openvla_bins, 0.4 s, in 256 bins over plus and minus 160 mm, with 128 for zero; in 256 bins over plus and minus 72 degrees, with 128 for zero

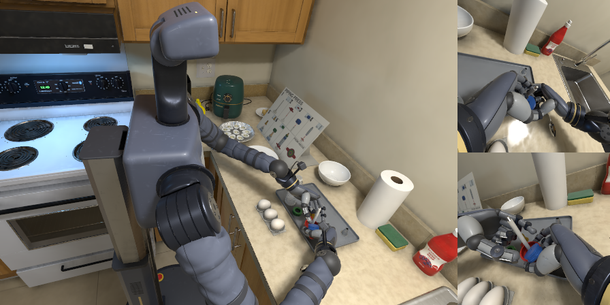R 319 282 928, -33 -6 94, 93 -15 32, 31, tips 15 15 124, 15 77 125, 6 45 63, -10 43 56, -22 42 51. L 316 239 878, 15 91 -40, -89 -5 -45, 32, tips 15 -15 125, 15 -79 125, 6 -43 75, -10 -40 67, -21 -39 60. Base. Camera 1719, 9 -79 -61

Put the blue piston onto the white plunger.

128 128 128 128 128 128 40 128 128 128 128 128 128 128 128 128 128 128 128 128 128 128 128 130 129 128 128 128 84 128 128 128 128 128 128 128 128 128 128 128 128 128 128 128 128 128 128
